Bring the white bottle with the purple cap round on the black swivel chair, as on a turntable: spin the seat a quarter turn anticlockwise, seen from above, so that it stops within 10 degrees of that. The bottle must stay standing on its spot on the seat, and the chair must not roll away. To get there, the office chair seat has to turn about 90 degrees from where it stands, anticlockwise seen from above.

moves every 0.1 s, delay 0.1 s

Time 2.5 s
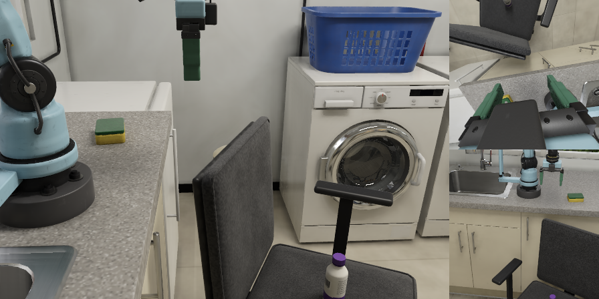C524 R485542439500600500505500400094

hold
R502502504500498500500
R504506510500494500500
R507510517499490500500
R510513522499486500500
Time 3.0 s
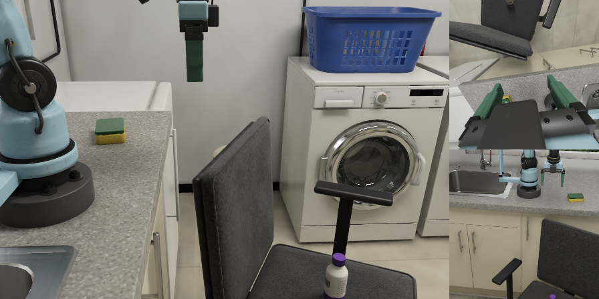C524 R486543442500600500510500401094

R512516526499484500500
R514518529499482499500
R514519530499481499500
R514520530499481499500
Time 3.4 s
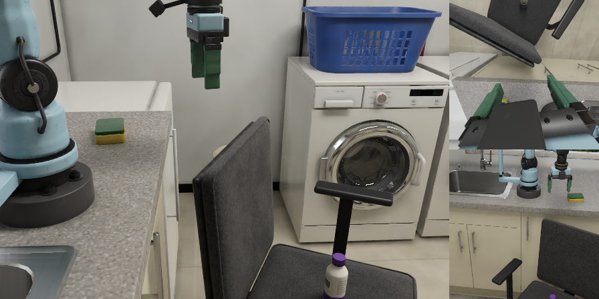C524 R491550452501600498533498406094

R514521529499481499500
R514522529499481499500
R514522528499481499500
R514523528499481499500
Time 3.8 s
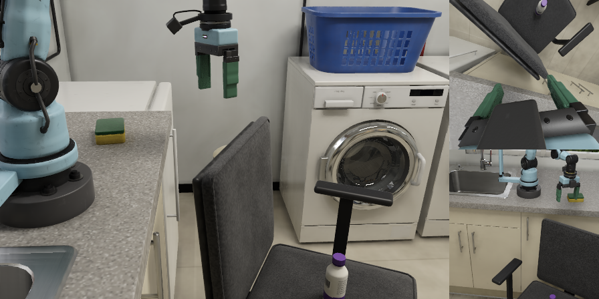C524 R497558464502600497557496418094

R514525526499482499500
R513527525499482499500
R512528523499481499500
R511530521499481499500
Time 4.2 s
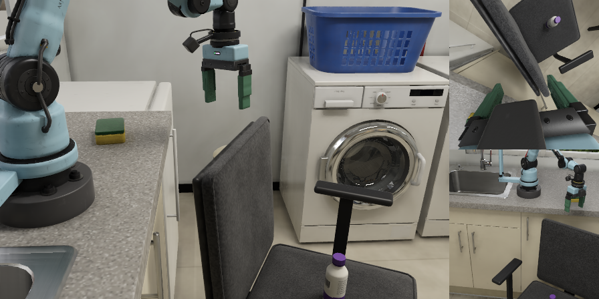C524 R503570475505600496578493438094

R510530518500482499500
R509530513500483499500
R507526508500486499500
R504521504500490499500
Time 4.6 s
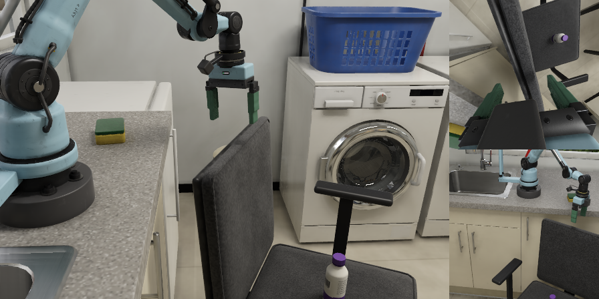C524 R506581481507600496589492456094

R502513502500494499500
R501506500500497499500
R500501500
hold
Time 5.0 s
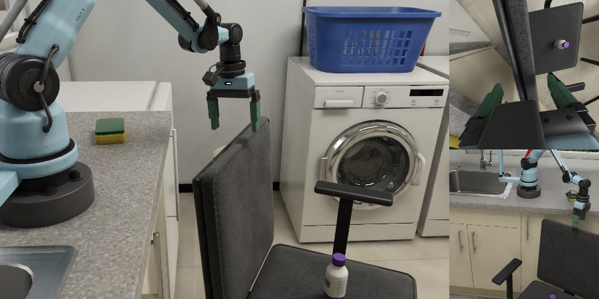C524 R507585481508600497592491463094

hold
R503512499
R505525499
R506536499
R505538499
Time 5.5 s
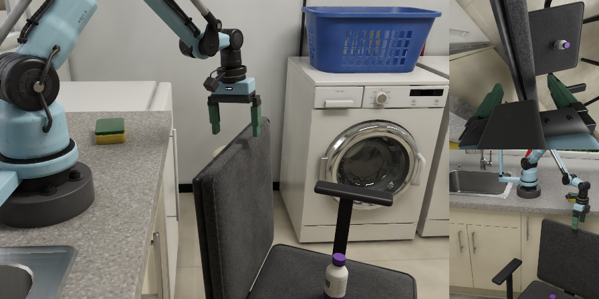C524 R508590481508600497592491463094

R503534498
R502525499
R501514499
hold
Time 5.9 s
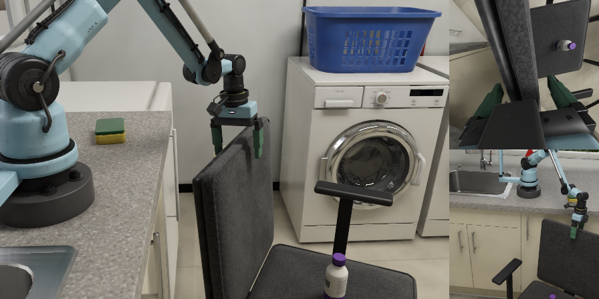C524 R510603481508600497592491463094

hold
hold
R500500501500500500494
hold
hold
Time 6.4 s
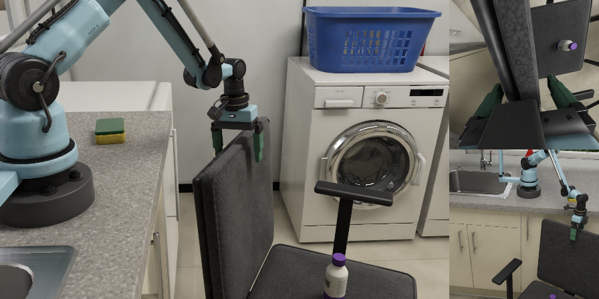C524 R510605481508600497592491463094

hold
hold
R500500500500500500494
hold
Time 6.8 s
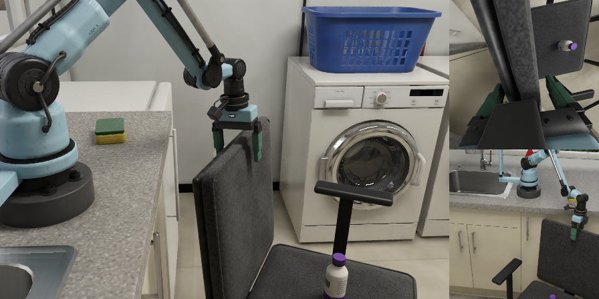C524 R510605481508600497592491463082

R500500500500500500494
hold
R499500500500500500494
hold
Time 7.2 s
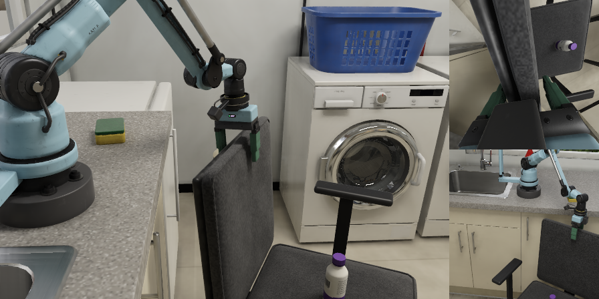C524 R510605481508600497592491463074

hold
R498500498500499500500
R496500493500496500494
R493500485500493500500
R491499478500489500500
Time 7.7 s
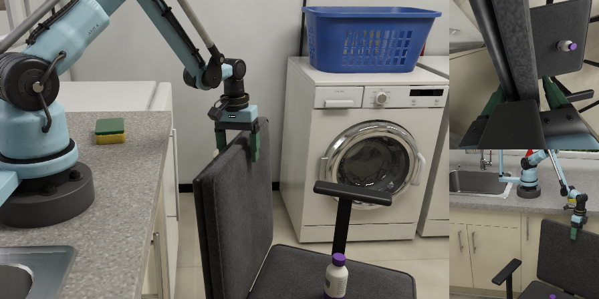C524 R510605480509600497593491464074

R491500470500486500500
R491500464499483500500
R493499459499481500500
R495499455499480500500
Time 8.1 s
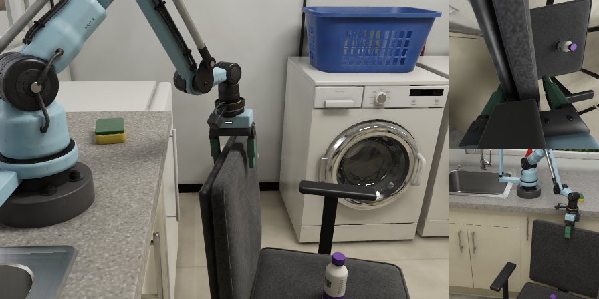C524 R507605469509600499598491482074

R498500453499479500500
R502500453499479500500
R505500453499479500500
R509500454498479500500
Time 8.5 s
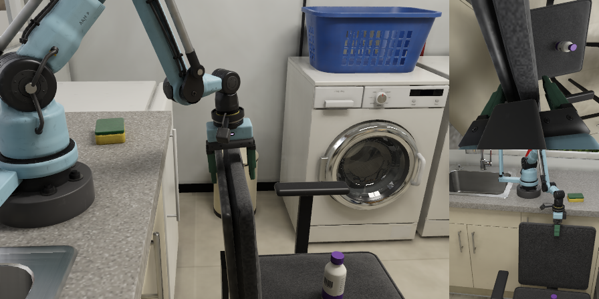C524 R506605451509600502599491510074

R512500455498479500500
R516500455499479500500
R519500457499478500500
R522500458499478499500
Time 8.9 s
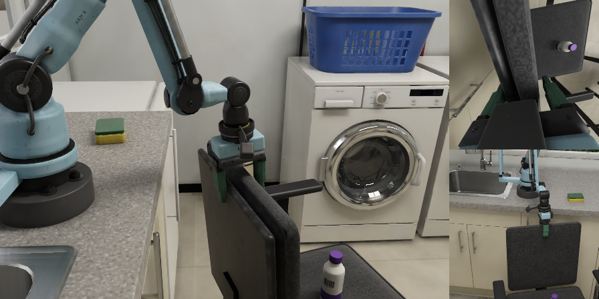C524 R511605431508600505591491541074

R525500461499479499500
R528500462499479499500
R531500464499478499500
R534500467499478499500
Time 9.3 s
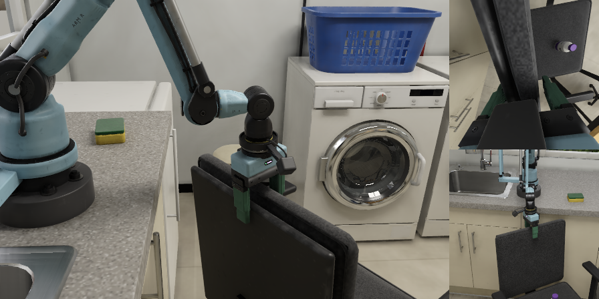C524 R519605417506600507578491562074

R535500470499479499500
R536500474499480499500
R535500478499481499500
R532500483499483499500
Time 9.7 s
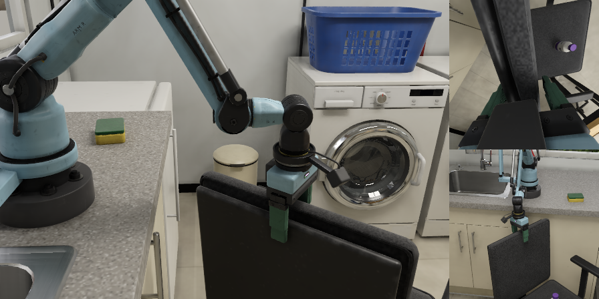C524 R532605405504600508557491582074

R527500487499486499500
R521500491499489499500
R514500495499493499500
hold
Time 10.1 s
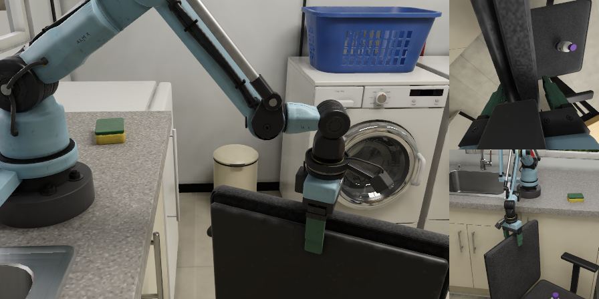C524 R544605398503600509539491592074

hold
hold
R501500501499499500519
hold
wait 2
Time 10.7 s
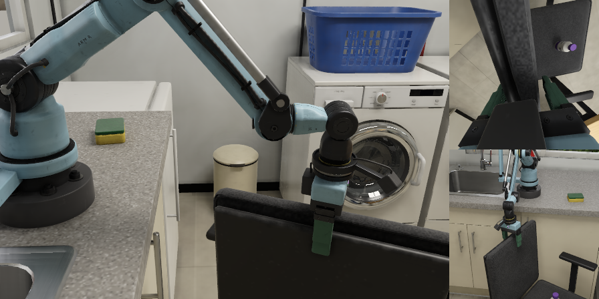C524 R545605398503600509538491592074

hold
hold
R500492499
R499479497
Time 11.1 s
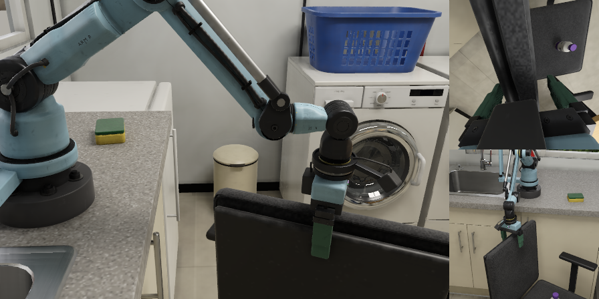C524 R545604398503600508537491592093

R498463496
R498451495
R498443495
R498440495
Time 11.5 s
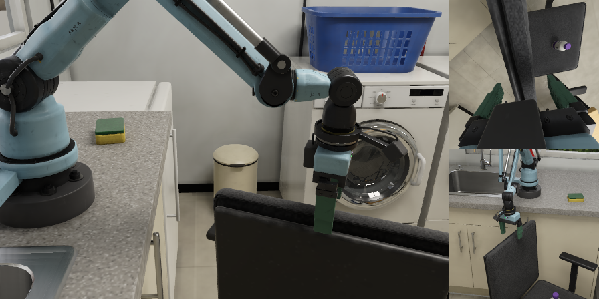C524 R544589397503600508537492592093

R498445495
R498454496
R499468497
hold
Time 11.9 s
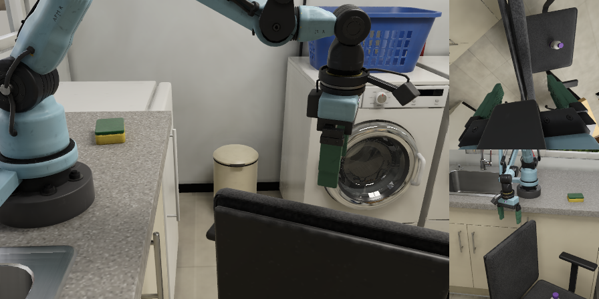C524 R543568395503600508537492592093

R500496499
hold
hold
hold
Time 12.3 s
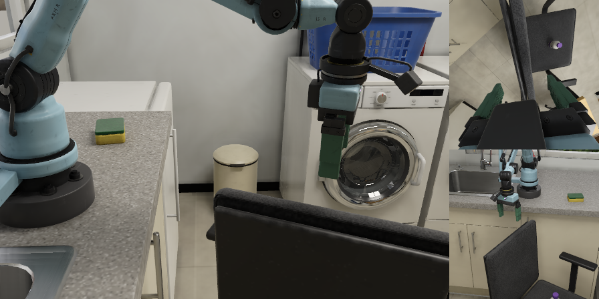C524 R543566395503600508537492592093

hold
hold
hold
hold
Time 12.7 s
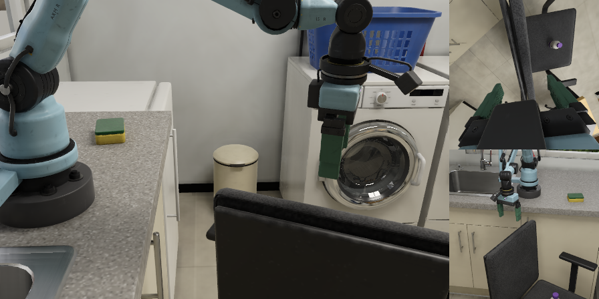C524 R543566395503600508537492592093

hold
hold
hold
hold
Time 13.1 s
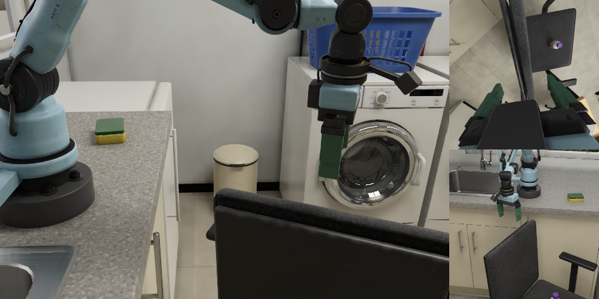C524 R543566395503600508537492592093

done
